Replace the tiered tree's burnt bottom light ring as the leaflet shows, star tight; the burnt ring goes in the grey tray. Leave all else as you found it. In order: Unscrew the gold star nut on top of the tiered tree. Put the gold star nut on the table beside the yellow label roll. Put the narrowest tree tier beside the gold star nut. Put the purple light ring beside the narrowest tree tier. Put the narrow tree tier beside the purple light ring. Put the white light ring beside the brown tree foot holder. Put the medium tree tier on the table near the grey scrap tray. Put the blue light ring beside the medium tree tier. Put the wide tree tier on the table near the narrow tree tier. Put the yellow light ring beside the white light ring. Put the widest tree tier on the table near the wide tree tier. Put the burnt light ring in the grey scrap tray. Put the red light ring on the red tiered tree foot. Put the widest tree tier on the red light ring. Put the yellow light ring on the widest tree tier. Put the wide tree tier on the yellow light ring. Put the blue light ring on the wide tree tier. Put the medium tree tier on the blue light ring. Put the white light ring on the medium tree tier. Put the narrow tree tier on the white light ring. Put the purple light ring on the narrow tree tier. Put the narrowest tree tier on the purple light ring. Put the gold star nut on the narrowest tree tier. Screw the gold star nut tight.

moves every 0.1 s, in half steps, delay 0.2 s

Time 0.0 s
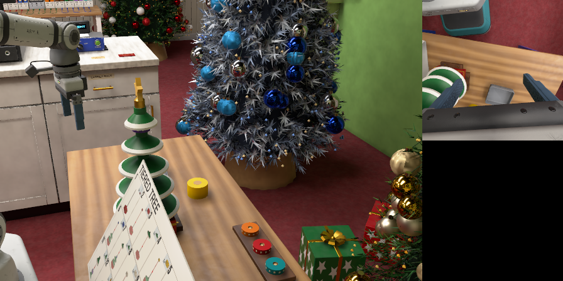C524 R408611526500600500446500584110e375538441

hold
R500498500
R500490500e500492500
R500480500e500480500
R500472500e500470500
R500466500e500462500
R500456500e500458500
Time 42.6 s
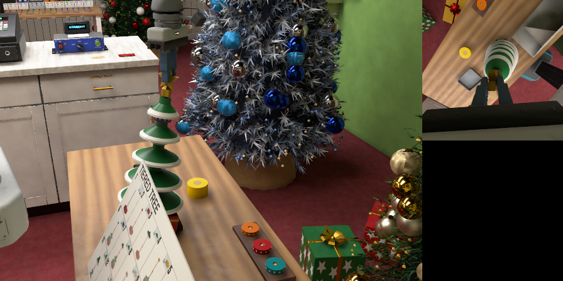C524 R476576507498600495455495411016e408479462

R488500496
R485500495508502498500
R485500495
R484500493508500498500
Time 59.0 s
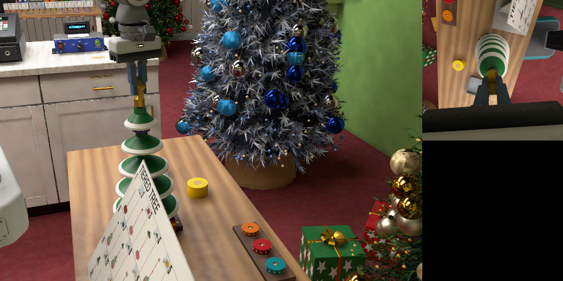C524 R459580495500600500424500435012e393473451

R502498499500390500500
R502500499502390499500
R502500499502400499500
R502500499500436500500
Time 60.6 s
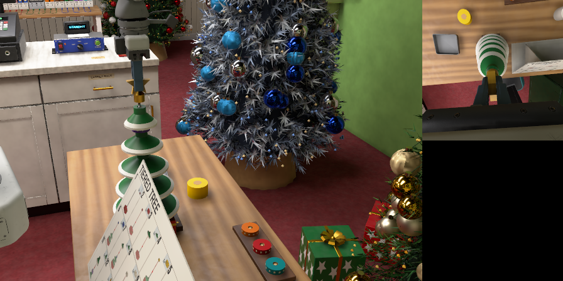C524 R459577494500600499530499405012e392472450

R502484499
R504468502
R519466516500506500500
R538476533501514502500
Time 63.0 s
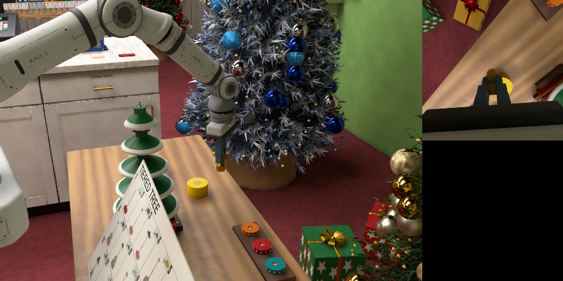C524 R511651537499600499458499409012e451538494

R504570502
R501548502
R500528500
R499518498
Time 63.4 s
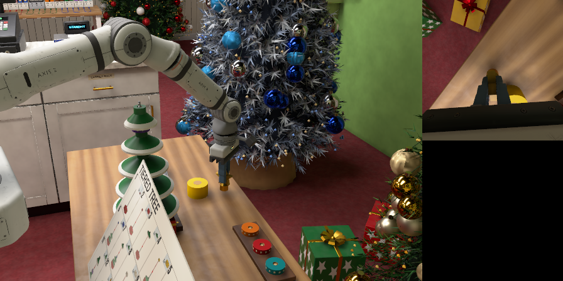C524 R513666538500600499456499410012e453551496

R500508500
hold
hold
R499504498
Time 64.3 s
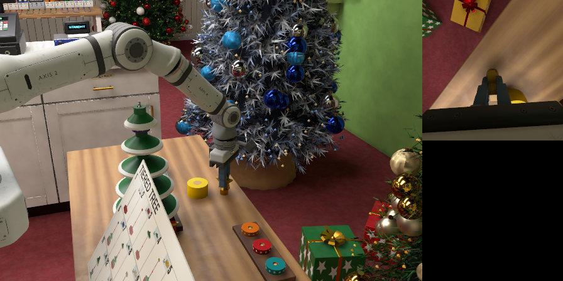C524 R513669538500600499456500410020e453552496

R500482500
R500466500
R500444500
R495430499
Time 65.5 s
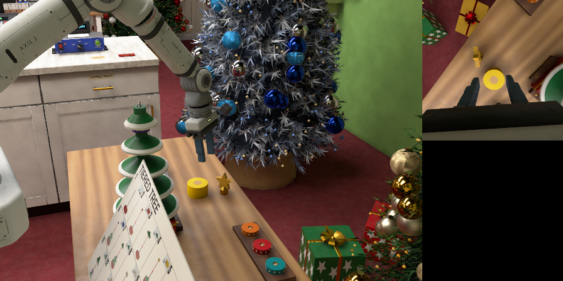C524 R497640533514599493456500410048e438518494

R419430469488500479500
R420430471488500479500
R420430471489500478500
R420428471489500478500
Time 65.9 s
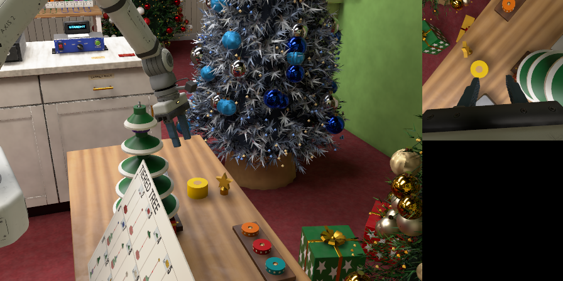C524 R480626527529595486456500410048e422500491

R419428469489502478500
R419430469488502479500
R420430471488500479500
R418430472488500479500
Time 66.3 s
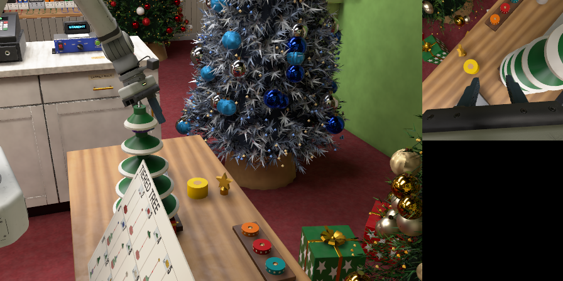C524 R461609521545586478456500410048e401485484

R417430470489502478500
R419430469489502478500
R427430467489500478500
R440432462488500479500
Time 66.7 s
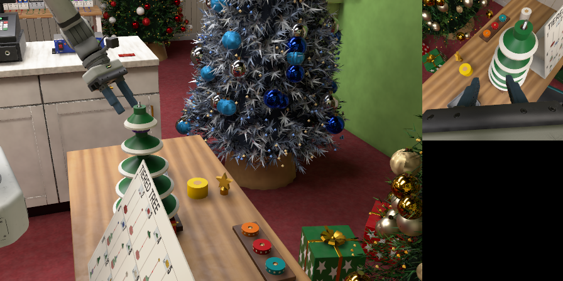C524 R444595515558576472456500410048e387478475

R472448461490502483500
R509468460493502488500
R551490460
R578506458
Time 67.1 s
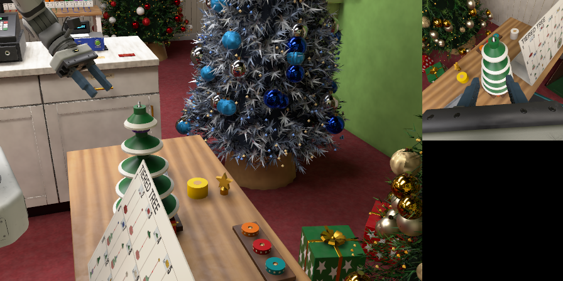C524 R434582508568566467456501410048e381474467

R588516459
R583522464
R570528470
R557534475
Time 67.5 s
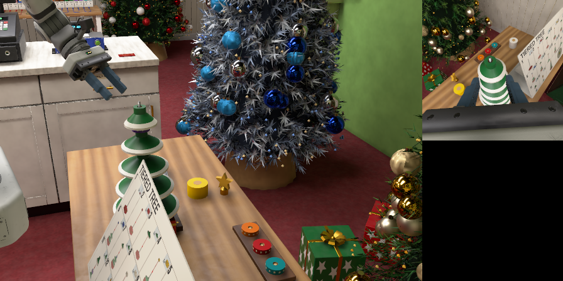C524 R447583500568565466455500411048e385474465

R541528483
R525518487
R512508493
hold
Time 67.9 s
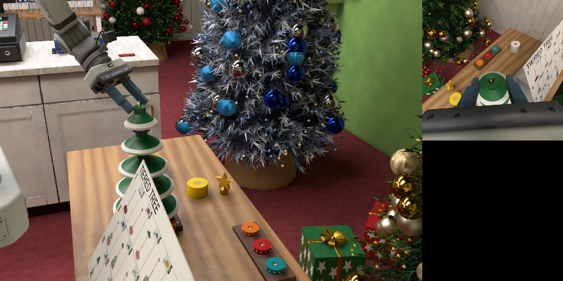C524 R460590494568565466455500411048e392476468

hold
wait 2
R499498503
R499496505500500500460
R500498504500500500460
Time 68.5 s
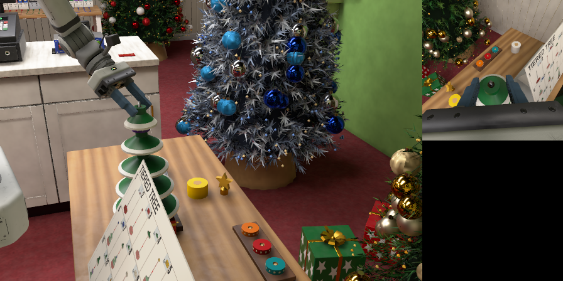C524 R461590493568564466455500410048e392477468

R501498502500500500460
R500500500
R500500500500500500461
hold
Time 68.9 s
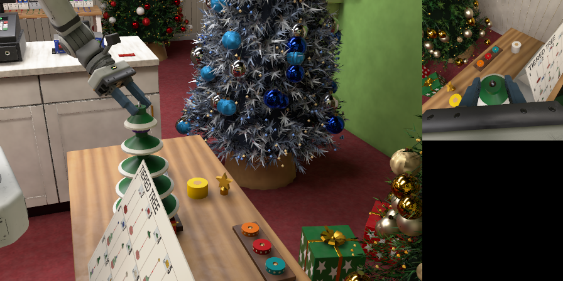C524 R461590494568564466455500410035e392477468

R500498500
R499484498
R499464498
R499434498
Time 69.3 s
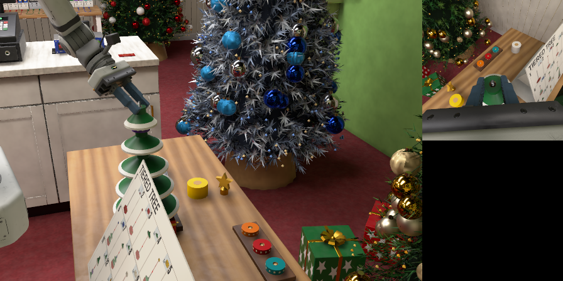C524 R461590494568564466455500410029e392476468

R500412500
R504410507
R512422516
R530452543
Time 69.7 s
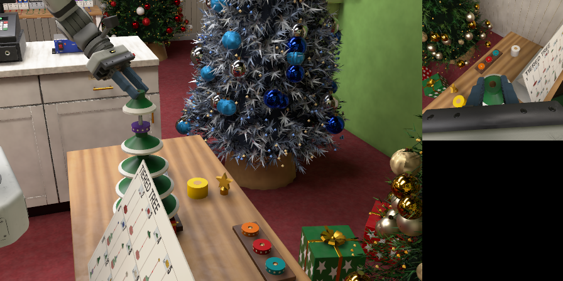C524 R461575494568565466456500410029e385472456

R543482565
R552522579
R552550579
R549572571
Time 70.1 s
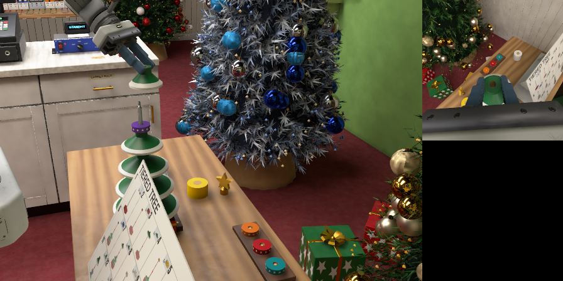C524 R466567501568565466455500411029e387473459

R543582565
R540590560
R537592557
R537594557
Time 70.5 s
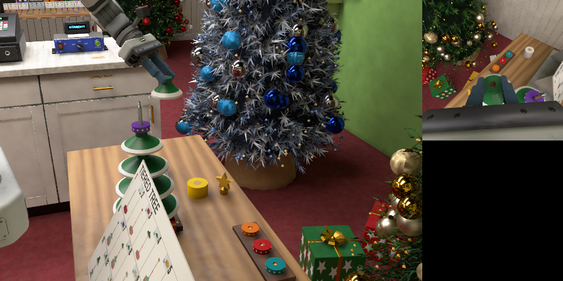C524 R477580516568564465455499411029e399482478

R537592557
R537592555
R537592555
R536594556
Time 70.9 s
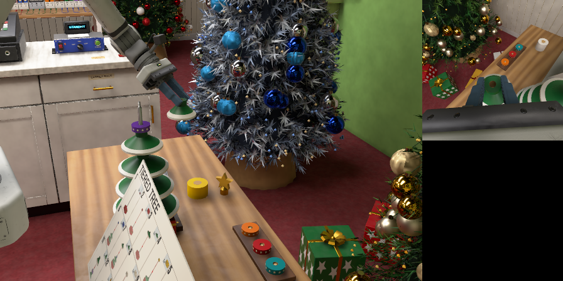C524 R486601529568564465455499411029e412499498

R537594557
R537592557
R536592556
R535592554
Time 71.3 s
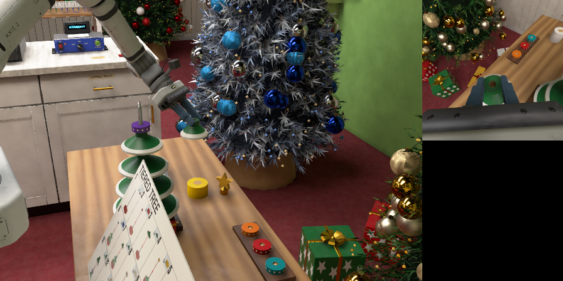C524 R494621541568564465455499411029e420518510

R534592552
R530592547
R526592540
R517592529
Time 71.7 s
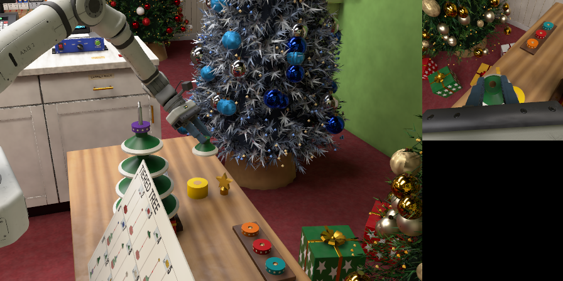C524 R502640552568564465455499411029e426540518

R510590517
R505578509
R501560502
R498540501
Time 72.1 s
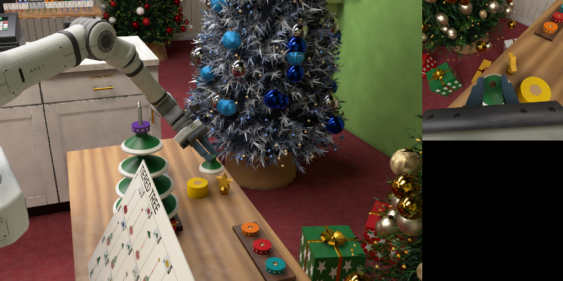C524 R506659557568564465455499411029e428559522

R498524501
R500512500
hold
hold
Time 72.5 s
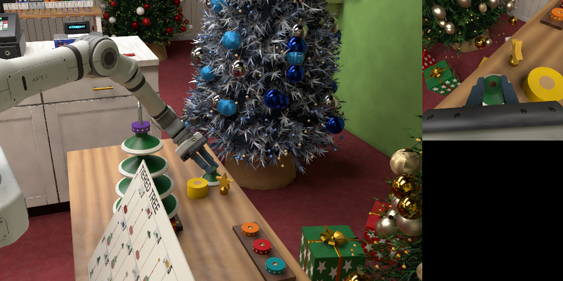C524 R506666557569564466455500411029e428564522

R500504500
R500502500500500500511
hold
hold
hold
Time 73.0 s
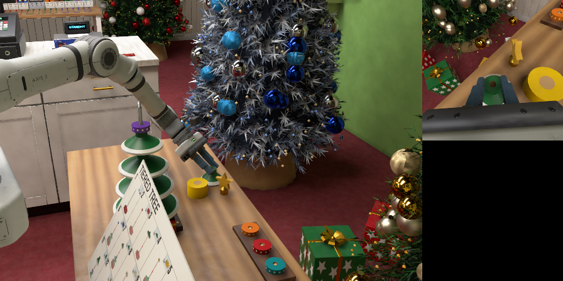C524 R506666557569564465455500411031e428564522

R500496500500500500524
R499480498
R496462498
R487440489
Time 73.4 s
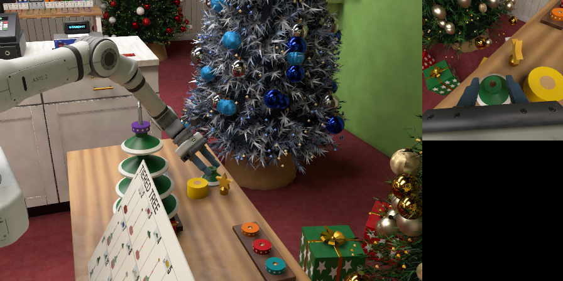C524 R506666557569564465455500411053e428564522

R472426477
R453422460
R436426447
R427430441
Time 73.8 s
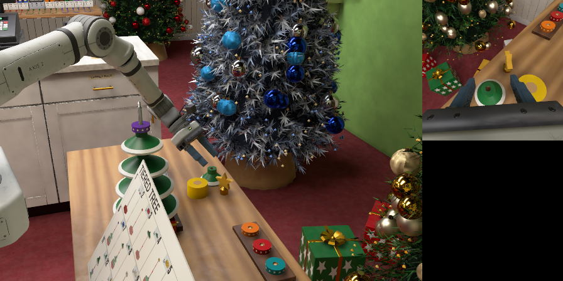C524 R500651553569564466456500410064e425545520

R429430440
R429432440
R426432439
R426432439
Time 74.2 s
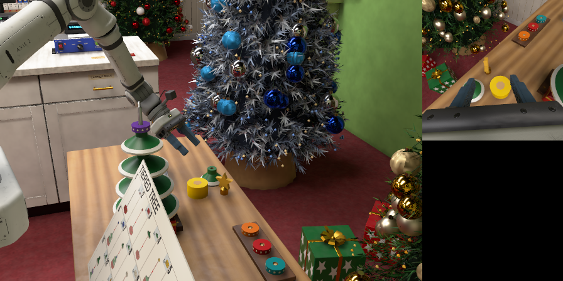C524 R487638543569564466456500410064e419528517

R426430439
R429430440
R427432441
R426432439
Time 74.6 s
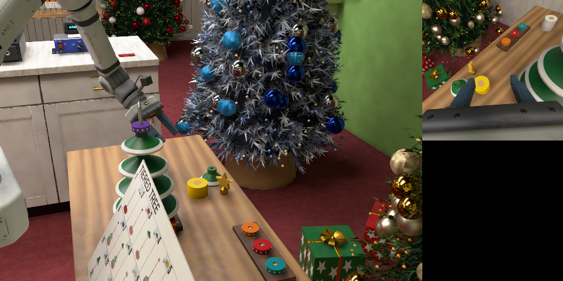C524 R469622529569564466456500410064e407505506

R426432439
R429430440
R431430439
R434432437
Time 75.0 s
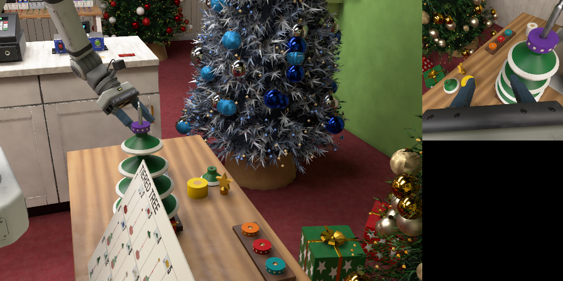C524 R456610518569564466456500410064e399494498

R446436437
R474450445
R507470454
R544494460
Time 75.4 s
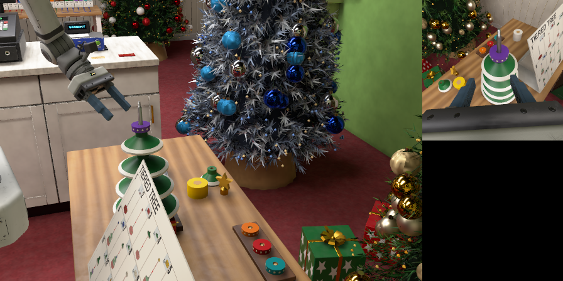C524 R443595505569564466456500410064e387479478

R567510464
R569524468
R559532474
R543530482
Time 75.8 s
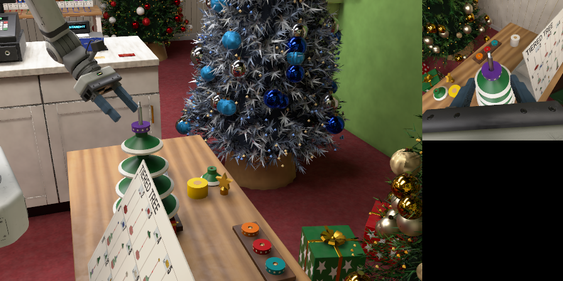C524 R453596497568564466455500411064e390478475

R528520488
R512508493
R503502498
R500500500
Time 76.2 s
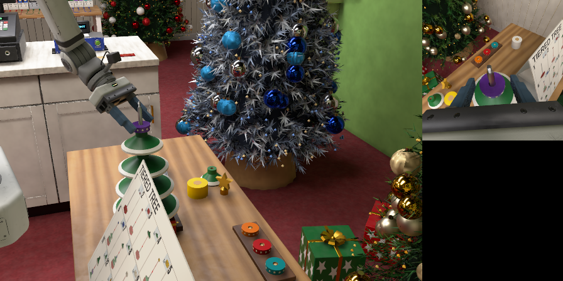C524 R460601494568564465455499411064e397481477

hold
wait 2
R501498502500500500460
R501498502500500500460
R501500502500500500460
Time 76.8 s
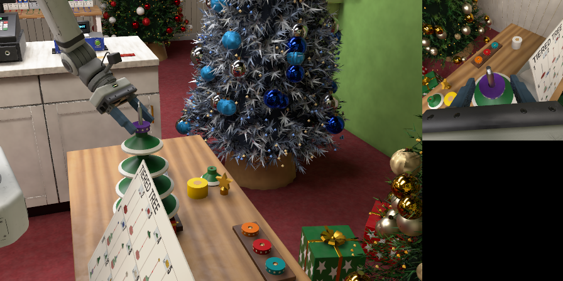C524 R461601494568564465455500411064e398481477

R500500500500500500460
R500500500500500500460
R500500500500500500490
R500498500500500500490
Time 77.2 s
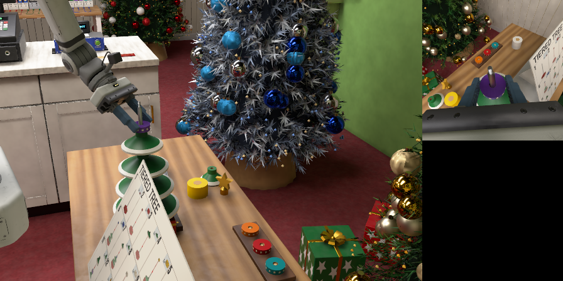C524 R461601494568564465455500411045e398481478

R499484498500500500490
R499464498
R499436498
R500414500
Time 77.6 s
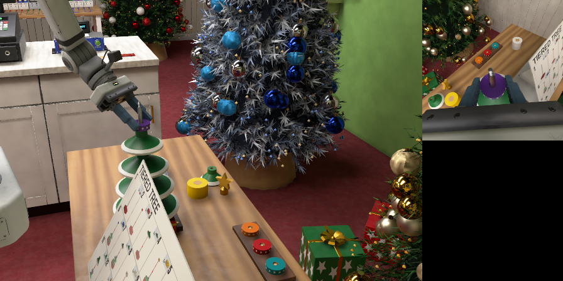C524 R461598494568564465455499411045e396480475

R501404502
R501408506
R508430525500498500500
R516460546500496500500
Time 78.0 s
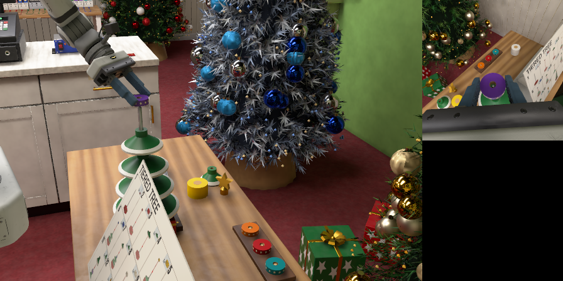C524 R461581494568564466455500410045e390475464

R525502565500492500500
R526538575499490498500
R525566573499488498500
R524582567500486500500
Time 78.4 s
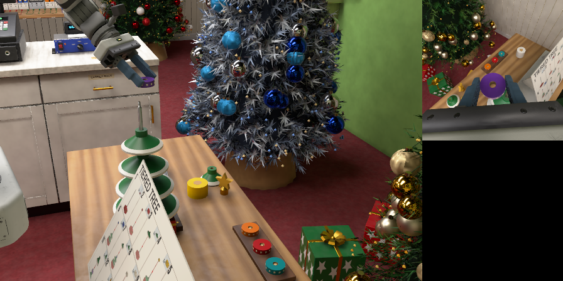C524 R465578506570564469460499409045e391476467

R523590561503484501500
R520594560502482499500
R519596559500482500500
R519596559500484500500
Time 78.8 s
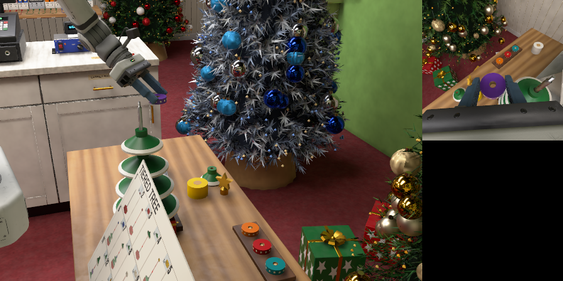C524 R471595519573564476469499405045e399485484

R519596556503484501500
R519596556503484501500
R519594556500484500500
R518594557500484500500
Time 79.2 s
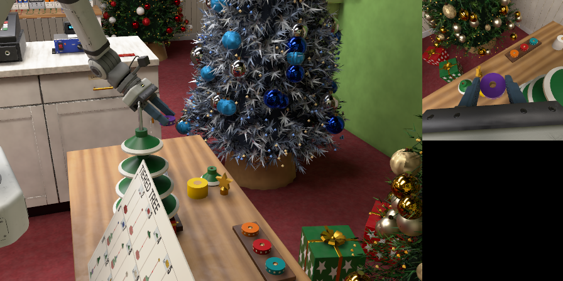C524 R475613530575564483479499402045e405495496

R518596557502484499500
R518596557503484501500
R518594554501484502500
R518594550500484500500
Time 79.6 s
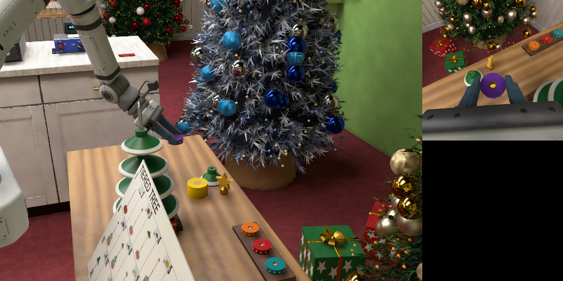C524 R479633541576564491489499401045e412511509

R515594545502486499500
R512592539502488499500
R508592528
R506590518501494502500
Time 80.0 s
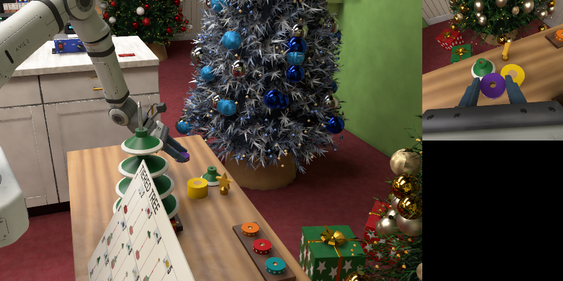C524 R483654553577564499500499400045e418533520

R502576508
R501558502
R499538498
R499524498
